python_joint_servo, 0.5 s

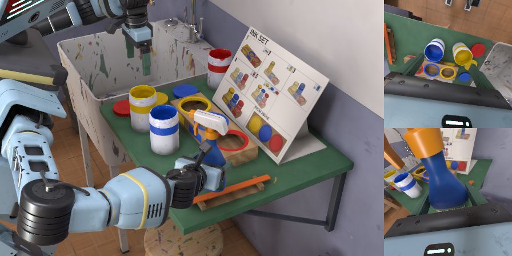R joints 79 103 -71 115 -6 24 -91, 471 -425 1024, 74 59 -33, 62 -79 -2, 79. L joints 125 0 -66 84 98 -115 87, 429 -51 1145, 0 0 -100, 0 100 0, 110. Torso joints 420. Base. Camera -44 -1303 1854, 38 72 -58, 89 -46 0
right.servo_j([1.380, 1.803, -1.241, 2.007, -0.110, 0.420, -1.583])
right.gripper.move(0.079)
left.servo_j([2.183, 0.005, -1.155, 1.459, 1.712, -2.002, 1.522])
left.gripper.move(0.110)
torso.move(0.420)
base.move(0.000, 0.000, 0.000)

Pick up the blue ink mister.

right.servo_j([1.381, 1.804, -1.242, 2.006, -0.108, 0.422, -1.584])
right.gripper.move(0.069)
left.servo_j([2.183, 0.004, -1.156, 1.458, 1.712, -2.001, 1.522])
base.move(0.000, -0.008, 0.000)
